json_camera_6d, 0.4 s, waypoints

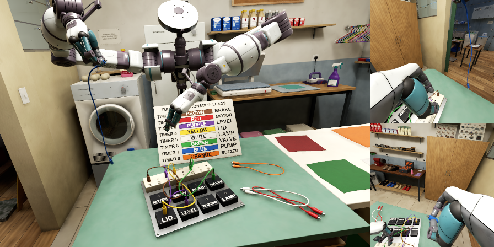R -277 -190 665, 47 81 33, 6 35 -94, 0, tips 23 43 133, 27 69 136, 9 55 79. L -57 6 822, -40 78 48, 38 -34 86, 17, tips 21 -32 153, 23 -84 155, 9 -54 93. Base. Camera 536, -7 -93 -35
{"right": {"position": [-0.277, -0.190, 0.665], "rotation": [0.879, -0.462, -0.118, 0.059, 0.350, -0.935], "gripper": 0.000, "thumb": [0.023, 0.043, 0.133], "index": [0.027, 0.069, 0.136], "middle": [0.009, 0.055, 0.079]}, "left": {"position": [-0.057, 0.006, 0.822], "rotation": [-0.834, -0.527, 0.160, 0.378, -0.337, 0.862], "gripper": 0.017, "thumb": [0.021, -0.032, 0.153], "index": [0.023, -0.084, 0.155], "middle": [0.009, -0.054, 0.093]}, "base": [0.000, 0.000, 0.000]}

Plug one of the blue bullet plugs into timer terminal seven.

{"right": {"position": [-0.265, -0.222, 0.769], "rotation": [0.709, -0.687, 0.159, 0.471, 0.293, -0.832], "gripper": 0.001, "thumb": [0.025, 0.050, 0.130], "index": [0.028, 0.062, 0.132], "middle": [0.009, 0.055, 0.079]}, "left": {"position": [-0.106, 0.027, 0.823], "rotation": [-0.835, -0.527, 0.161, 0.378, -0.336, 0.863], "gripper": 0.017, "thumb": [0.022, -0.032, 0.153], "index": [0.023, -0.084, 0.155], "middle": [0.009, -0.054, 0.093]}, "base": [0.000, 0.000, 0.000]}
